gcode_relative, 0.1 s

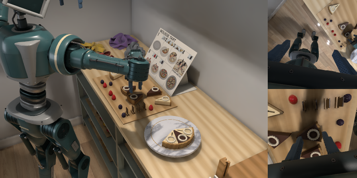R 328 -407 105, -1 -1 -100, -86 51 1, 50. L 352 -18 520, 0 0 -100, 0 -100 0, 110. Base. Camera -751 -914 928, 74 36 -57, 43 -90 0

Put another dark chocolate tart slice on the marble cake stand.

T1 G91 G1 X2.8 Y1.9 Z-6.3
